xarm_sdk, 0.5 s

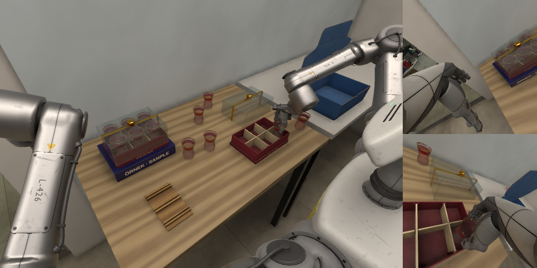R 443 -321 90, 0 0 -100, 68 -74 0, 44, tips 14 20 134, 26 79 135, 7 80 135, -11 47 60. L 622 461 275, 0 0 -100, -100 0 0, 104, tips 9 10 133, 25 -112 135, 6 -113 135, -11 -113 131. Base. Camera 99 445 700, 56 -50 -66, -66 -75 2
right.set_servo_cartesian([442.9, -320.7, 89.6, -180.0, 0.0, 42.5])
right.set_gripper_position(358)
right.move_thumb(13.5, 20.0, 134.3)
right.move_index(26.1, 79.4, 135.1)
right.move_middle(6.5, 80.4, 135.0)
right.move_ring(-11.1, 47.0, 60.2)
left.set_servo_cartesian([622.4, 460.9, 274.9, 179.8, 0.0, -90.0])
left.set_gripper_position(850)
left.move_thumb(8.8, 10.0, 133.1)
left.move_index(24.9, -112.5, 134.8)
left.move_middle(6.5, -112.6, 135.3)
left.move_ring(-11.3, -113.2, 131.3)
base.move(0.0, 0.0, 0.0)

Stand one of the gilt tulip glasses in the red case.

right.set_servo_cartesian([442.9, -320.2, 88.1, -180.0, 0.0, 42.5])
right.set_gripper_position(380)
right.move_thumb(13.5, 18.7, 134.3)
right.move_index(26.0, 80.6, 135.1)
right.move_middle(6.5, 81.4, 135.0)
right.move_ring(-11.0, 47.1, 60.3)
left.set_servo_cartesian([622.3, 460.9, 275.0, 179.8, 0.1, -90.0])
base.move(0.0, 0.1, 0.0)
